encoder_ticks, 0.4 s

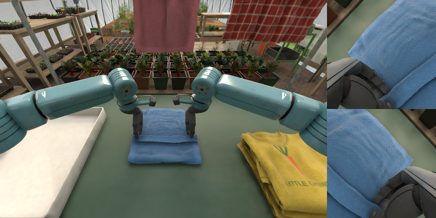R joints 95 26 -82 86 73 -88 59, 558 -105 32, -46 0 -89, 89 0 -46, 13, tips 15 33 124, 21 60 125, 3 61 125. L joints 96 25 -85 87 74 -87 61, 554 100 31, -45 0 -89, -89 0 45, 14, tips 15 -33 124, 21 -61 125, 4 -63 125. Torso joints 186. Base. Head 0 40. Camera 208 0 448, 77 0 -64, 0 -100 0
3128,2340,1114,3024,2882,1045,2722,13,15,33,124,21,60,125,3,61,125,3145,2337,1085,3036,2891,1059,2746,14,15,-33,124,21,-61,125,4,-63,125,186,0,0,2048,2048,2504

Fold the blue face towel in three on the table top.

3136,2343,1113,3032,2832,1074,2730,23,15,28,124,21,66,125,4,66,125,3154,2339,1084,3043,2841,1085,2755,23,15,-27,125,21,-66,125,4,-65,125,186,0,0,2048,2048,2504
